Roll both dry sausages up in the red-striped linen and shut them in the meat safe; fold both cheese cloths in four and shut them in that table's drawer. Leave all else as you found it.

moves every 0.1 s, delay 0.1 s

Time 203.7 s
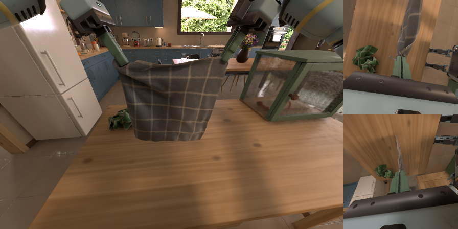C535 R537516341459591494513500401002e590514292 L468515332542591506513500401002e414508272 E492535

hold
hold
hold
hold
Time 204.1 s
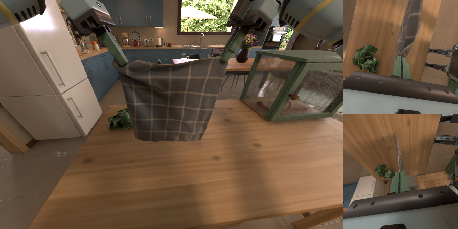C535 R537516341459591494513500401002e590514292 L468515332542591506513500401002e414508272 E492535

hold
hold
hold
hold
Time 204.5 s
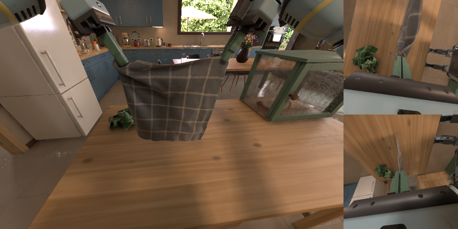C535 R537516341459591494513500401002e590514292 L468515332542591505513500401002e414508272 E492535

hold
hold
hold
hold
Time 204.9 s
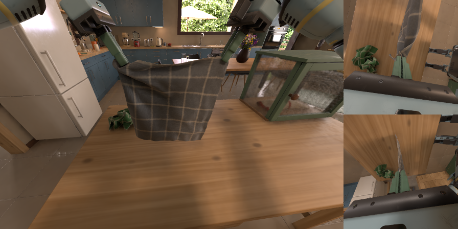C535 R537516341459591494513500401002e590514292 L468515332542591505513500401002e414508272 E492535

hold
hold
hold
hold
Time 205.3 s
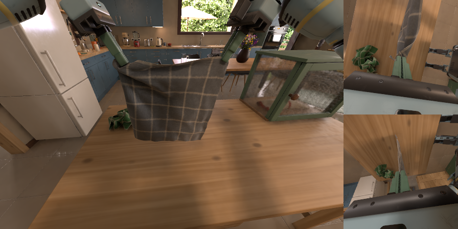C535 R537516341459591494513500401002e590514292 L468515332542591505513500401002e414508272 E492535

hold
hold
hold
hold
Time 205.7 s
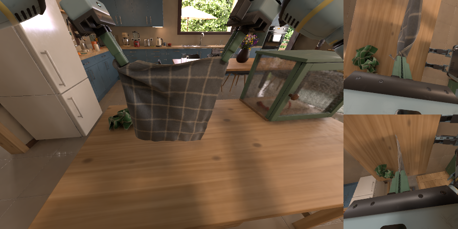C535 R537516341459591494513500401002e590514292 L468515332542591505513500401002e414508272 E492535

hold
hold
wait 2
R500500504502500501500 L500500504501500500500
R500500510504500501500 L500500510503500501500
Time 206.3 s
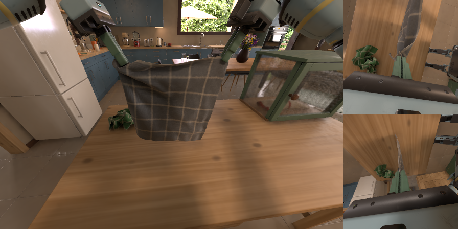C535 R537516341459591494513500401002e590514292 L468515332542591505513500401002e414508272 E492535

R501499518506500501500 L500499517507500501500e507494500
R501499524509500501500 L501499523510500501500
R501499530512500502500 L500498530512500502500
R501498534514500502500 L500498535513500502500
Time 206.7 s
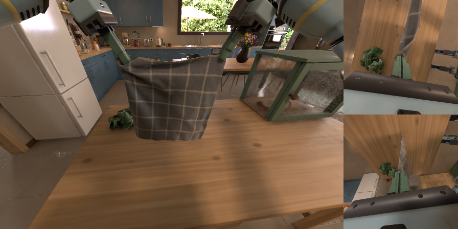C535 R537516348457590502513509401002e588513292 L468515338541590513513509401002e417507273 E492535

R502498537514500502500 L500498537514499502500
R502498537514500502500 L500498537515499502500
R501498535514500502500 L500498535515500503500
R501499532513501502500e495499500 L500499532513500503500
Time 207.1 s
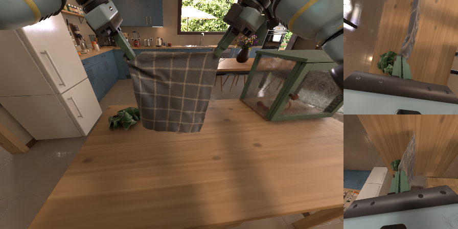C535 R538515363455587520513528405002e583512293 L468514354539587531513528405002e425506274 E492535

R502502523510501502500 L501502523510501502500
R503505512507500501500 L502505512507501502500
R503510499503500500500 L502509499502501503500
R502513487499501499500 L503514488498502503500
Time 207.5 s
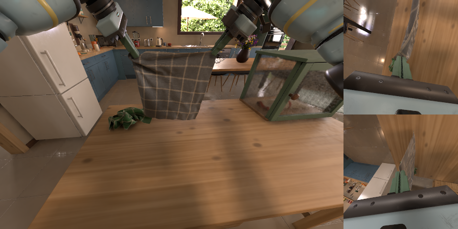C535 R539516373453582532512542410002e583513294 L468515364536583543510543410002e429508276 E492535

R504518479496501499500 L503518480496503503500e474504498
R503520476495500499500 L503520476495503503500
R503522474495500499500 L503521474495503503500
R504523474496500499500 L503524474495503502500
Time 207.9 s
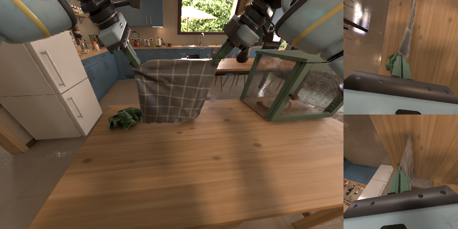C535 R540523366455584530512539409002e594520292 L470522356533586539506539408002e419510275 E492535

R504525474496500499500 L503525474496503502500
R503526474496500499500e524515491 L504526474496503502500
R503526474496499499500e523512489 L504526474496503502500
R504526475496499499500 L504526475496503502500
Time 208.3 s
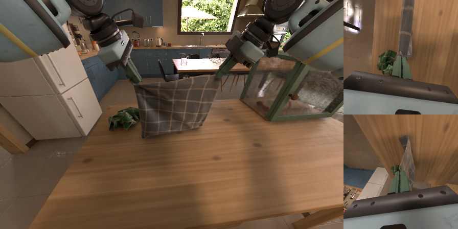C535 R541534355456586526512534407002e606527289 L471533345531589533501534406002e408515273 E492535

R504527474496500499500 L504526474497503502500e484507495
R504526474497500500500 L504525474497503501500
R504526474497500500500 L503526474497503502500
R503526475497500499500 L503526475496504502500
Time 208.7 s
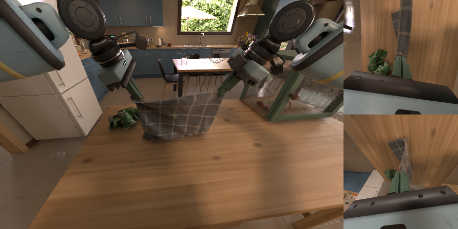C535 R543545344457588522512530405002e615533284 L473544334530591527496530405002e401518271 E492535

R503526475497500499500 L503525475496504502500
R503526475496500499500 L503526474497503502500
R504525474496500499500 L504525474497503502500
R504525474497500499500 L503525475497503502500
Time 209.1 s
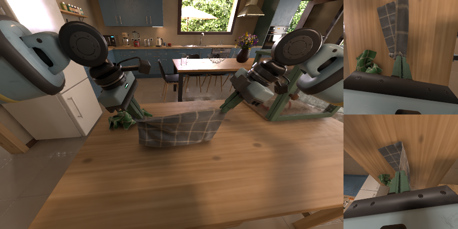C535 R544556333458589518512526404002e622538278 L474555323529593522490526404002e396522270 E492535

R504525475497500499500 L503526475496503502500e492507497
R503526475497500499500 L503526474496503502500e494507498
R503526474497499500500 L504525474497503501500e494507498
R504526474496500500500 L504526474497503501500
